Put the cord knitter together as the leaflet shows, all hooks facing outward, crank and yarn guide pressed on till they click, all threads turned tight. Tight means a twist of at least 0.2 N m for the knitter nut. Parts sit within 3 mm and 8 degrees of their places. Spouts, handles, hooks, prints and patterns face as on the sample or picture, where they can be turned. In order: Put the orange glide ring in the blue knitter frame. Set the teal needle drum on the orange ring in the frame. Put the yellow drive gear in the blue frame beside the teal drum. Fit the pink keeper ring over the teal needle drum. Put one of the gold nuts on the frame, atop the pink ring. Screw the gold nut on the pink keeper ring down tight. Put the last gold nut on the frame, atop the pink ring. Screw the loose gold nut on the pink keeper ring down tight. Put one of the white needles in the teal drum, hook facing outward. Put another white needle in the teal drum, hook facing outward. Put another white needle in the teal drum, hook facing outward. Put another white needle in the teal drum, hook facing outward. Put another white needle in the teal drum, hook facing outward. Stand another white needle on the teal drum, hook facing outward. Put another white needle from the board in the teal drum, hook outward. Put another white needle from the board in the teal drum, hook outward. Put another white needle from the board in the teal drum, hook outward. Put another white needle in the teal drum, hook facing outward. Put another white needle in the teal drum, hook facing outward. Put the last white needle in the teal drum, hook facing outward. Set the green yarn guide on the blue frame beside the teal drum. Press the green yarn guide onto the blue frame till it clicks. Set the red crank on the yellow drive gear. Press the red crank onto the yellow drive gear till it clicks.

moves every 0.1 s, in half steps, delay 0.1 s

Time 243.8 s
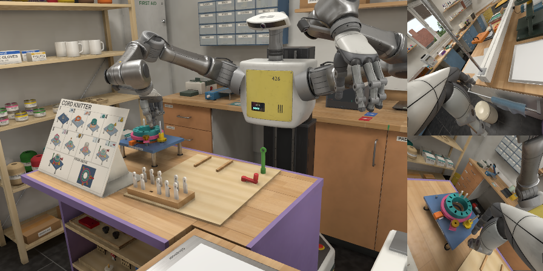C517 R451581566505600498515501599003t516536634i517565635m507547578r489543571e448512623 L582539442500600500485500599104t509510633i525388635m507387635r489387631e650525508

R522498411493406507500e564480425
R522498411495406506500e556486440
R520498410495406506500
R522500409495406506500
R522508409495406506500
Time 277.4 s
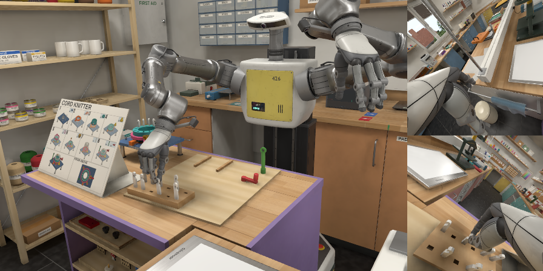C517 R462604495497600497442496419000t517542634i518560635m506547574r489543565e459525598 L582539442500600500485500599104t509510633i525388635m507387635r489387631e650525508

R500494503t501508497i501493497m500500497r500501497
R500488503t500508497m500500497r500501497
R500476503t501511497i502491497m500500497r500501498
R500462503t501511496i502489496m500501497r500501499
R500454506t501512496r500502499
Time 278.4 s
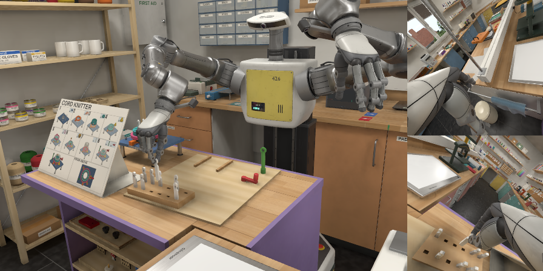C517 R462588499497600497435495425000t517543634i517560635m507548568r489547560e460517602 L582539442500600500485500599104t509510633i525388635m507387635r489387631e650525508

R489448607503568497500t501506498i501494498e513434533
R481448624504582498500t501504498i501496498m500500502r500499501e515434533
R477454631504590498500t500503499i500497499m500500503r500499502
R471464634506592497500m500499504r500499503
R467476633507594498500t501507498i501493498r500499503
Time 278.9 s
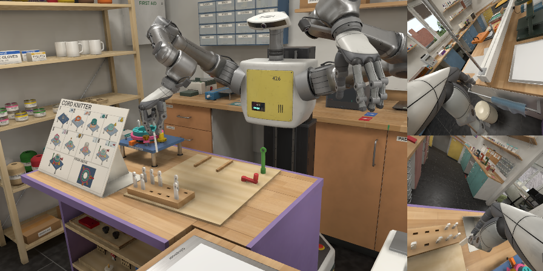C517 R458575529499600498401498485000t517542634i517561635m507548570r489546562e461499613 L582538442500600500485500599104t509510633i525388635m506387635r489387631e650524508

R463488635507594498500t501511496i502488496m501500500r500500501
R460496632508594500500t501511496i502489496m500501498r500501498e483498530
R456500631508592500500t501510497i502491497m500501497e476504535
R450500628507592501500t501509497r500501498e469510542
R444500628507594501500t501509497i501491497e464516551
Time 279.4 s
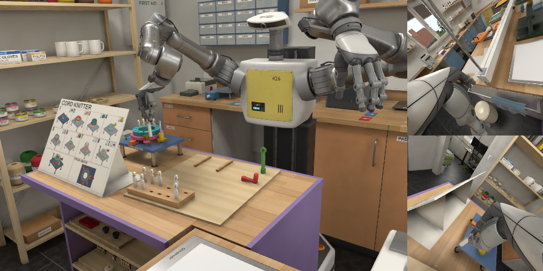C517 R447573563500600502424499565000t517543634i518560635m507549569r489546562e456496625 L582539442500600500485500599104t509510633i525388635m506387635r489387631e650525508

R441500625507594501500t501508497i501492497m500500499r500500499
R438500623507592501500
R440502616507586501500t501507498
R446506600507574501500t501509497i501491497
R459508574506554503500t501511496i501489496e482518538
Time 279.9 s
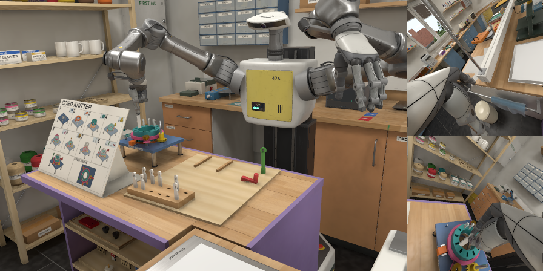C517 R432573595502600505495495600000t517542634i518560635m507549568r489546560e446500644 L582538442500600500485500599104t509510633i525388635m507387635r489387631e650525508

R475508545504534501500t501512496
R488504522503518500500t502511496
R495502512501508501500t501511496
R497500506501504501500
hold
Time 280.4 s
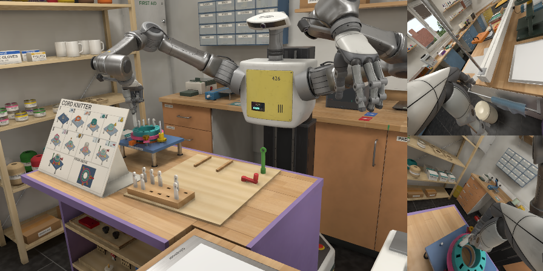C517 R426575603502600507519492598000t517543634i517560635m507549568r489546560e443503651 L582539442500600500485500599104t509510633i525388635m506387635r489387631e650525508

hold
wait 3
R504500501
hold
R503498500
R501498501
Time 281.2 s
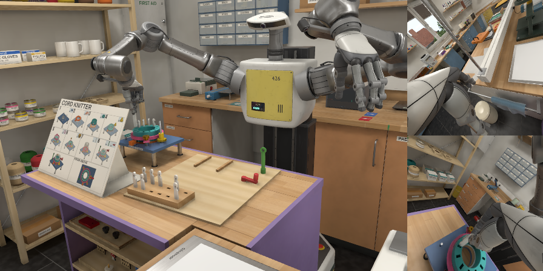C517 R426575603502600508519492598000t517543634i517560635m507549568r489546560e443503651 L582538442500600500485500599104t509510633i525388635m506387635r489387631e650525508

hold
hold
R501498501500496500500
R501498499501492501500
R503500497501492501500
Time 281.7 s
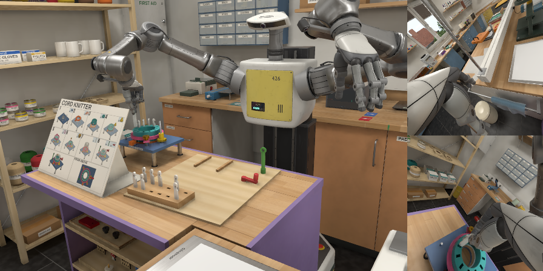C517 R426575603502600508518492598000t517543634i517560635m507549568r489546560e443503651 L582538442500600500485500599104t509510633i525388635m506387635r489387631e650525508

R501504499501494501500
R501510501501496501500
R501514501
R501512501
R500508503
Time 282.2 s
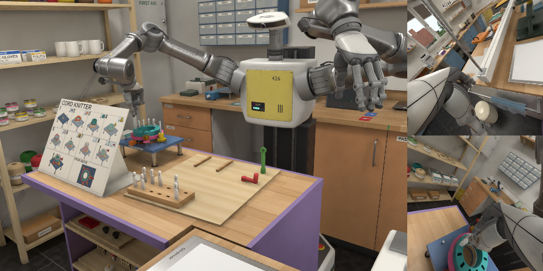C517 R426578602501600510514490599000t517543634i517560635m507549568r489546560e443504649 L582538442500600500485500599104t509510633i525388635m507387635r489387631e650525508

hold
hold
hold
R503504503
R501512501
R501522501
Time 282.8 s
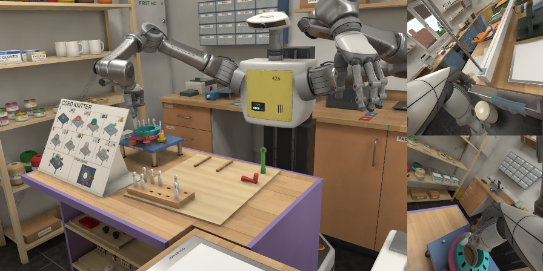C517 R427579603501600509514490599000t517543634i517560635m507549568r489546560e443504649 L582538442500600500485500599104t509510633i525388635m507387635r489387631e650525508

R501528501
R502530504
R502526504500502500500
R502516504500506500500
R500508506500508500500
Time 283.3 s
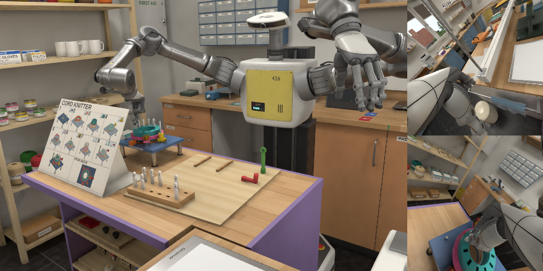C517 R427586603501600510515490598000t517543634i517560635m507549568r489546560e441508648 L582538442500600500485500599104t509510633i525388635m506387635r489387631e650525508

hold
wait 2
Rt501506498i501494498
Rt500501500i500499500
Rt500499500i500501500
hold
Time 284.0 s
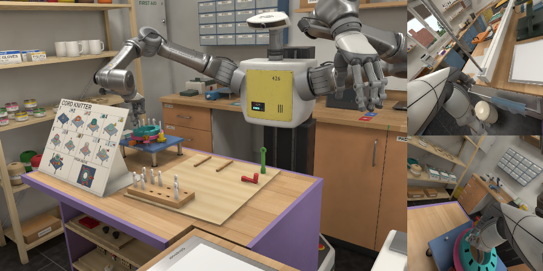C517 R427587603501600510518490598000t517541634i517561635m507549568r489546560e441508648 L582538442500600500485500599104t509510633i525388635m506387635r489387631e650525508

Rt500499500i500501500
Ri500501500
Rt500498500i500503500
hold
hold
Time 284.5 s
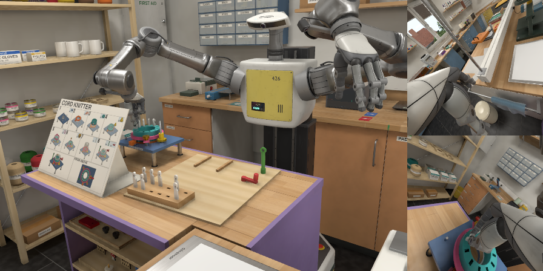C517 R427587603501600510518490598000t517539634i518562635m507549568r489546560e441508648 L582538442500600500485500599104t509510633i525388635m507387635r489387631e650525508

Ri499501500
R501490501i499501500
R501476501
R504464498500498500500t500499500m500500502r500499503
R505462491499494499500t500498500i500501500m500501504r500499506e511482488
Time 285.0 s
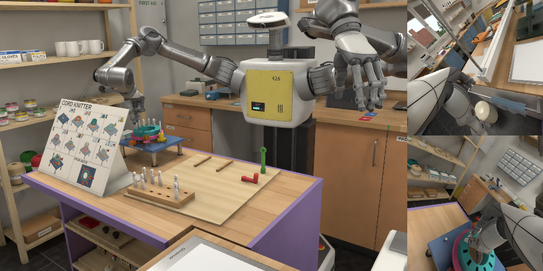C517 R427584603501600510517490598001t517539634i517564635m507549568r489546561e441508648 L582538442500600500485500599104t509510633i525388635m507387635r489387631e650525508

R513472474499482499500m500500505r500499506
R525486449499466499500m500498508r500499506
R535496421497448497500t500499500m500498506r500498505
R544498399496432496500m500500502
R552498385496422496500m500500502
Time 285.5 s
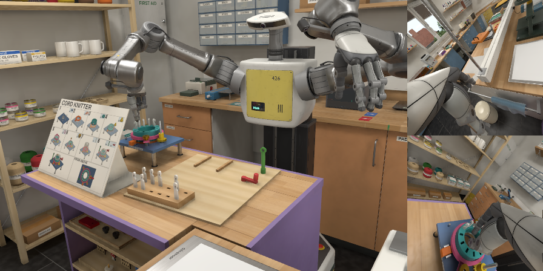C517 R432580589501600508486492599003t516537634i517565635m507547577r489543570e445504640 L582538442501600500485500599104t509510633i525388635m507387635r489387631e650525508

R555498379496418496500m500500502r500500501e546488412
R555498376493416496500e549488417
R556498375493416496500m499500502
R554504376494416497500
R554512376493416499500m500500501
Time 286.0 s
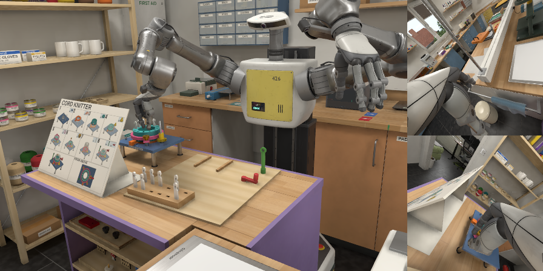C517 R447580555500600506421497561003t516536634i517565635m507547580r489543571e457500619 L582539442500600500485500599104t509510633i525388635m506387635r489387631e650525508

R554520376493416499500
R553528378493416499500
R552532376493416499500e526528451
R552536376493414499500e524534451
R552534376493414502500
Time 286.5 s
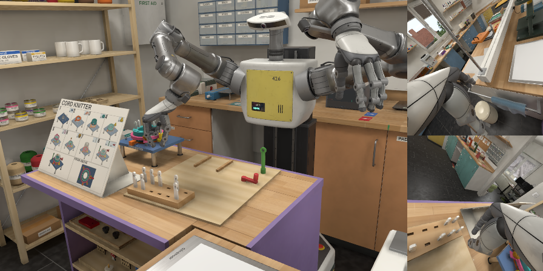C517 R462587521499600502401499488003t516536634i517565635m507547580r489543571e466505604 L582539442500600500485500599104t509510633i525388635m507387635r489387631e650525508

R553534378493416502500
R548534386493424502500
R539532405493434502500
R527526430494450500500
R515516457494468500500
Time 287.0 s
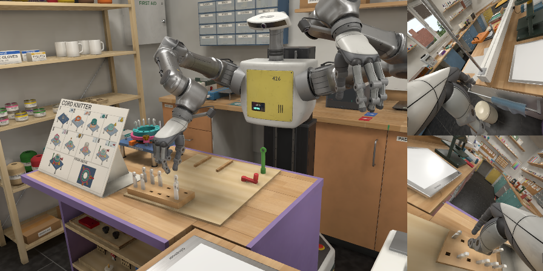C517 R475596490497600499432497427003t516536634i517565635m507547580r489543571e470518592 L582539442500600500485500599104t509510633i525388635m506387635r489387631e650525508

R508506480494484500500
R501500493496492499500
R501500499
R499500501
hold
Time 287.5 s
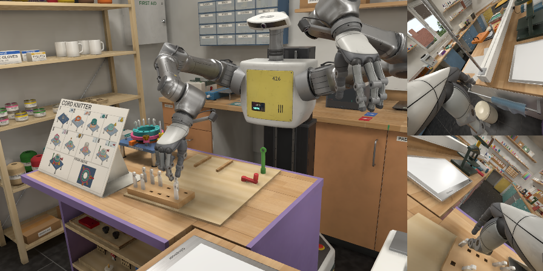C517 R477598485497600497441496419003t516536634i517565635m507547580r489543571e470524589 L582538442500600500485500599104t509510633i525388635m507387635r489387631e650525508

hold
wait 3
R497496506
hold
hold
hold
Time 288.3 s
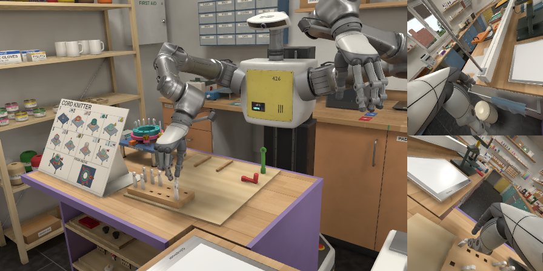C517 R476598485497600497441496419003t516536634i517565635m507547580r489543571e470524590 L582539442500600500485500599104t509510633i525388635m506387635r489387631e650525508

R502504504
R502512504
R502520504
R500526503
R500522503
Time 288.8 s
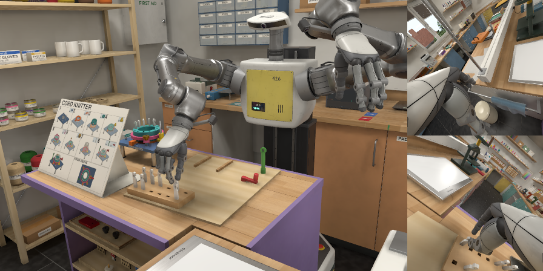C517 R476601486497600497441496419003t516536634i517565635m507547580r489543571e470525589 L582539442500600500485500599104t509510633i525388635m507387635r489387631e650525508

R499514504
R499506504
hold
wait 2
Rt500503500i500497500
hold
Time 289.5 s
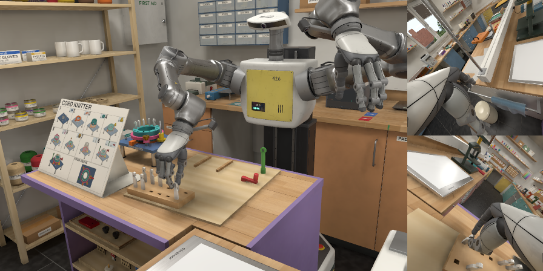C517 R476604486497600497441496419003t516536634i517565635m507547580r489543571e470527589 L582539442500600500485500599104t509510633i525388635m507387635r489387631e650525508

Rt500503500i500496500
Rt500501500i500499500
Rt500505499i501495499m500500498r500500499
Rt500501500i500499500m499500500r500501500
Rt500501500i500498500
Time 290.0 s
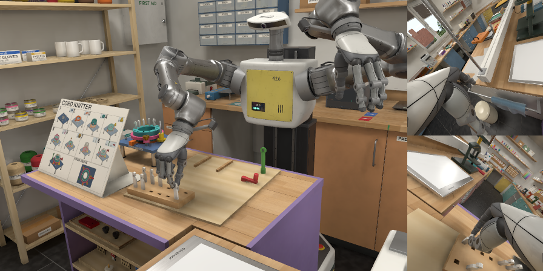C517 R476604486497600497441496419000t517540634i517561635m507547580r489543571e470527589 L582539442500600500485500599104t509510633i525388635m507387635r489387631e650525508

Rt500506498i501494498m500500499r500500498
Rt501511496i502489495m501500496r500500497
Rt501511496r500500497
Rt501511496i502490496m500500497r500500497
Rt501510497m500500497r500500497
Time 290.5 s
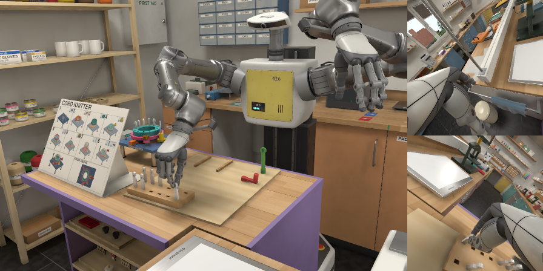C517 R476604486497600497441496419000t517541633i518559634m507547576r489544568e470527589 L582539442500600500485500599104t509510633i525388635m506387635r489387631e650525508

Rt501510497m500500497r500500497
Rt500510497m500500497r500501497
Rt500510497m500500497r500501497
R500492503t500510497m500500497r500501497
R500482503t501510497m500500497r500501497
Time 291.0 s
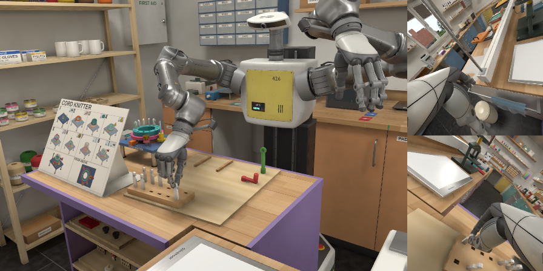C517 R476604486497600497441496419000t517542634i518559635m507547572r489545563e470527589 L582539442500600500485500599104t509510633i525388635m506387635r489387631e650525508

R500468503t501510496m500501497
R500458506
R499452510499506499500
R495448517499518499500
R494448530499534499500
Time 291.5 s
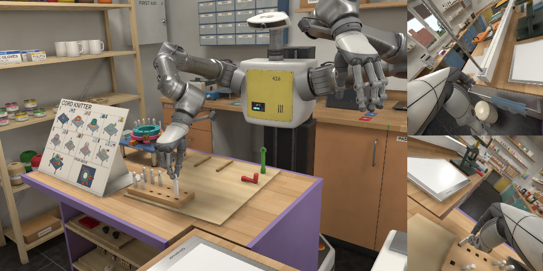C517 R476596486498600496440496420000t517542633i518559635m507548568r489546561e470522590 L582539442500600500485500599104t509510633i525388635m507387635r489387631e650525508

R492448544499550499500
R487448559500570497500
R484448567498584496500
R482450573500590497500
R483450574500590497500e532474492
